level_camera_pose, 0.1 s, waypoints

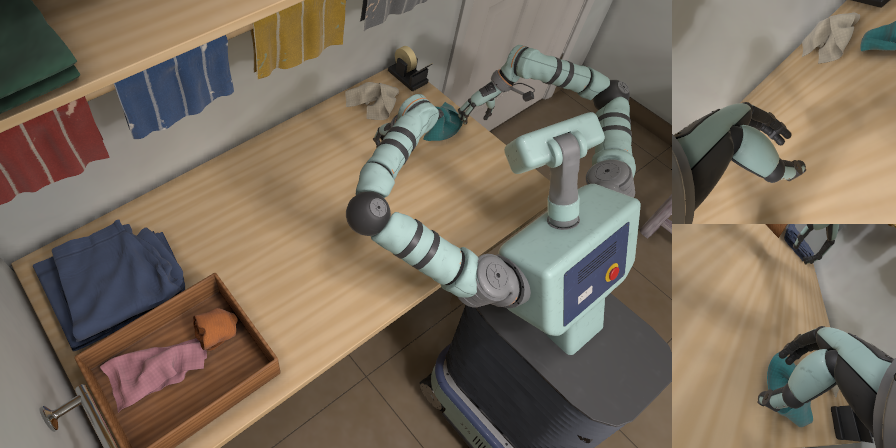R 416 1155 1151, 0 100 0, -98 0 -21, 50, tips 13 8 105, 18 70 105, 4 71 105. L 162 1106 981, 13 99 -10, 72 -16 -67, 33, tips 13 -17 104, 18 -62 105, 4 -63 105. Base. Camera 2052, 1 83 56, 100 -2 0
R604789538500600500402500479050t500500500i500500500m500500500 L541777495513599490572484433033t500500500i500500500m500500500 B500500500

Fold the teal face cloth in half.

R603789541500600501403500475051t500499500 L543777499510599491562487423033
